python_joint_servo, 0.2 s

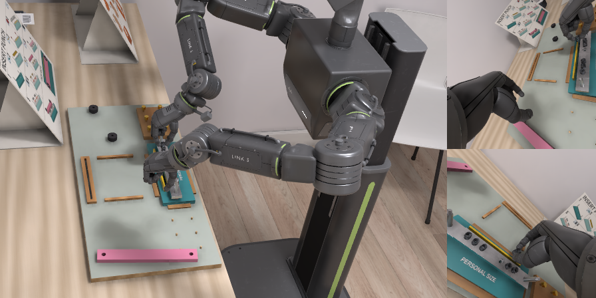R joints 105 23 -118 119 52 -71 108, 476 -31 106, 0 0 -100, 100 -1 0, 2, tips 13 28 104, 14 49 105, 6 37 59, -8 35 53, -18 34 47. L joints 117 56 -124 108 95 -38 9, 536 199 173, 1 0 -100, -76 64 -1, 18, tips 12 -18 104, 13 -60 106, 6 -37 62, -9 -34 55, -18 -33 50. Torso joints 689. Base. Camera 827 1305 1208, -29 -73 -62, -96 26 14
right.servo_j([1.832, 0.400, -2.067, 2.075, 0.906, -1.241, 1.891])
right.gripper.move(0.002)
right.move_thumb(0.013, 0.028, 0.104)
right.move_index(0.014, 0.049, 0.105)
right.move_middle(0.006, 0.037, 0.059)
right.move_ring(-0.008, 0.035, 0.053)
right.move_little(-0.018, 0.034, 0.047)
left.servo_j([2.043, 0.981, -2.172, 1.878, 1.663, -0.658, 0.148])
left.gripper.move(0.018)
left.move_thumb(0.012, -0.018, 0.104)
left.move_index(0.013, -0.060, 0.106)
left.move_middle(0.006, -0.037, 0.062)
left.move_ring(-0.009, -0.034, 0.055)
left.move_little(-0.018, -0.033, 0.050)
torso.move(0.689)
base.move(0.000, 0.000, 0.000)

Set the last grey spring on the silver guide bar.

right.servo_j([1.760, 0.366, -2.109, 2.077, 0.816, -1.249, 1.968])
right.gripper.move(0.000)
right.move_thumb(0.015, 0.031, 0.103)
right.move_index(0.014, 0.046, 0.105)
right.move_middle(0.006, 0.037, 0.060)
right.move_little(-0.017, 0.034, 0.047)
left.servo_j([2.043, 0.981, -2.173, 1.879, 1.662, -0.657, 0.150])
left.move_thumb(0.012, -0.019, 0.104)
left.move_index(0.012, -0.060, 0.105)
